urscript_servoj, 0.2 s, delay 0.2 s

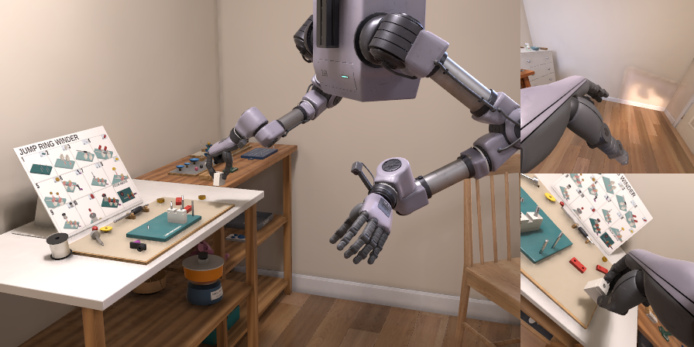R joints -47 46 127 -15 -66 74, 272 -468 123, -2 -20 -98, 83 -54 9, 14, tips 15 31 125, 22 61 125, 5 60 126, -12 41 58, -27 39 53. L joints -58 14 126 -68 -41 147, 242 363 164, 72 -6 -69, -24 -95 -17, 96, tips 15 12 123, 26 -105 124, 5 -106 125, -16 -106 122, -40 -102 103. Torso joints 622. Base. Camera 794 1479 619, -31 -92 -24, -95 33 -2
servoj([-0.8142, 0.7946, 2.2249, -0.2603, -1.1462, 1.2887]) # right
rq_move(217) # right
set_thumb([0.015, 0.031, 0.125]) # right
set_index([0.022, 0.061, 0.125]) # right
set_middle([0.005, 0.060, 0.126]) # right
set_ring([-0.012, 0.041, 0.058]) # right
set_little([-0.027, 0.039, 0.053]) # right
servoj([-1.0178, 0.2436, 2.1934, -1.1853, -0.7093, 2.5731]) # left
rq_move(0) # left
set_thumb([0.015, 0.012, 0.123]) # left
set_index([0.026, -0.105, 0.124]) # left
set_middle([0.005, -0.106, 0.125]) # left
set_ring([-0.016, -0.106, 0.122]) # left
set_little([-0.040, -0.102, 0.103]) # left
set_torso([0.622])
set_base([0.000, 0.000, 0.0000])

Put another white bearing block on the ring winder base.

servoj([-0.8847, 0.9780, 2.1670, -0.4169, -0.6783, 1.2227]) # right
rq_move(255) # right
set_thumb([0.018, 0.054, 0.116]) # right
set_index([0.021, 0.051, 0.122]) # right
set_middle([0.005, 0.047, 0.121]) # right
set_ring([-0.012, 0.042, 0.057]) # right
set_little([-0.027, 0.039, 0.052]) # right
servoj([-1.0182, 0.2446, 2.1933, -1.1869, -0.7125, 2.5750]) # left
